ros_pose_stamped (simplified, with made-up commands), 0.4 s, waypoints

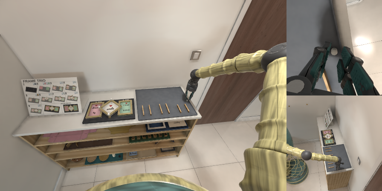R 826 -537 59, 1 0 -100, -53 -85 0, 25. Base. Head -9 40. Camera 135 -13 721, 75 -11 -65, -15 -99 0
pose: {position: {x: 0.8257, y: -0.5370, z: 0.0594}, orientation: {x: -0.961, y: 0.275, z: -0.003, w: 0.001}}
gripper: {position: 0.0253}
base: {forward: 0.0000, left: 0.0000, turn_left: 0.000}
head: {pan: -0.149, tilt: 0.705}

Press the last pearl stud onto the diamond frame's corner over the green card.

pose: {position: {x: 0.8225, y: -0.5372, z: 0.0508}, orientation: {x: -0.962, y: 0.273, z: 0.000, w: -0.001}}
base: {forward: 0.0000, left: 0.0000, turn_left: 0.001}
head: {pan: -0.147, tilt: 0.704}
